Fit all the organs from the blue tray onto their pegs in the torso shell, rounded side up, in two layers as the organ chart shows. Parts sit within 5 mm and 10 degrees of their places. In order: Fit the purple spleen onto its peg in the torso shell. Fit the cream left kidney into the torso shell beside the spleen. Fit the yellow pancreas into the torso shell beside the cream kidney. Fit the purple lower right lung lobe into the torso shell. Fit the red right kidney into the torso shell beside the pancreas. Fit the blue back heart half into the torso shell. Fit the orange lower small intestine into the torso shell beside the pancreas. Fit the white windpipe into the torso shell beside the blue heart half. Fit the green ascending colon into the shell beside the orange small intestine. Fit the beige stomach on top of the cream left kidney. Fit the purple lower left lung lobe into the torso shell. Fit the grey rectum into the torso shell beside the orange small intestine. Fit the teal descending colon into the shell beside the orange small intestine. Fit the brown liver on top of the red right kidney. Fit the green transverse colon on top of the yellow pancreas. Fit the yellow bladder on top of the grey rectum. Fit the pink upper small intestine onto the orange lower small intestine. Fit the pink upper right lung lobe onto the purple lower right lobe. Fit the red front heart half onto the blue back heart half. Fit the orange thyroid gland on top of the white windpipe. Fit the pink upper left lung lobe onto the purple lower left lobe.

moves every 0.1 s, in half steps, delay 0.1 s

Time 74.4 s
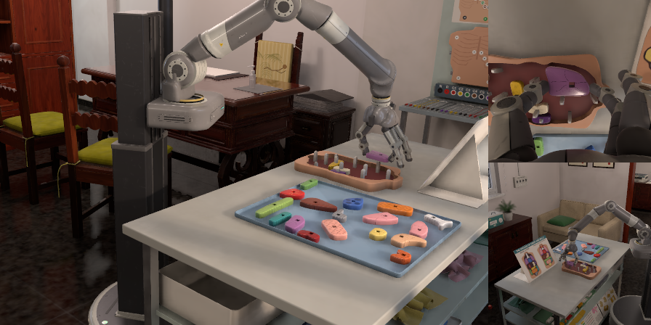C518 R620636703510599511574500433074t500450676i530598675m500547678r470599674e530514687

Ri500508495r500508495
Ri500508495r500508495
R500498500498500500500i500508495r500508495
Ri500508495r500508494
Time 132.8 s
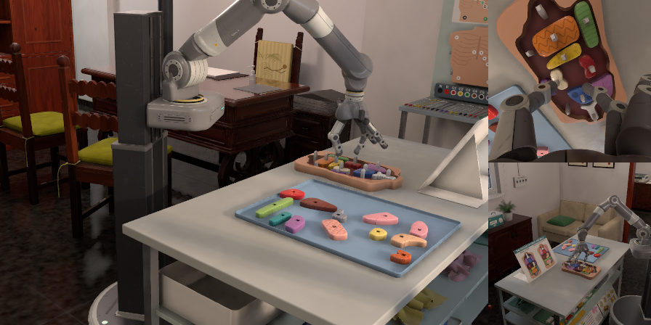C518 R594634706499600503594499535046t500465676i530623658m500534678r470625657e519507674

R508494382506558501500
R508496382506558499500e478510455
R508500382506558499500e480512454
R508500382506558499500e483512460
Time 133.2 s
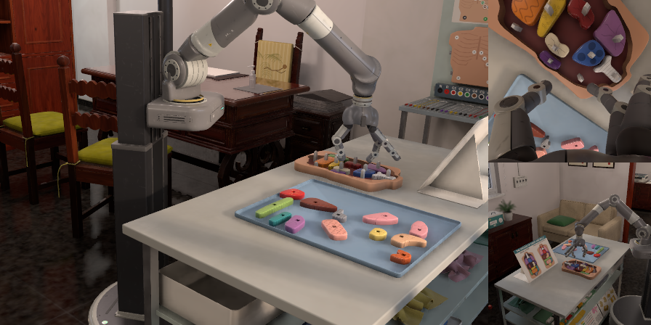C518 R596633679501600508599499490066t500454676i530623659m500544678r470625657e514508665

R508500382504558497500e485514464
R509502384504558497500e485516466
R508500382504558497500e488518467
R508500382503558496500e490520467
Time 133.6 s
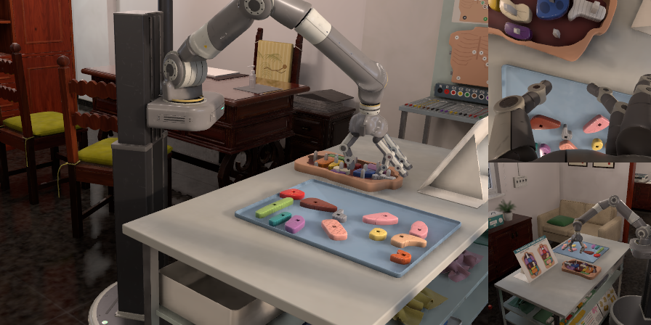C518 R598633653506599510585500448066t500454676i530623659m500544678r470625657e511511656

R508500382503558496500
R507498384503558496500
R507500384501558494500
R509500384501558494500
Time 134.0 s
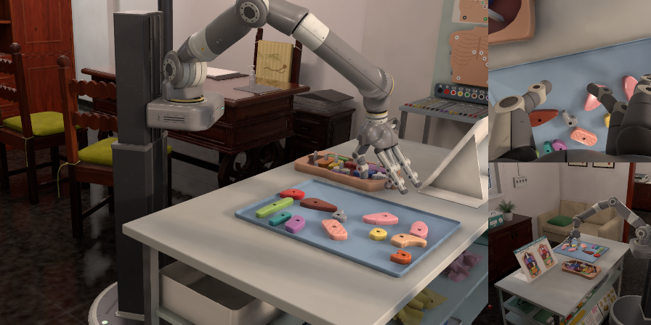C518 R600633627513599509554501416066t500454676i530623659m500544678r470625657e510517650

R509500384501558494500
R509504384499558494500
R509514386497556494500
R509526390497556494500e515560474
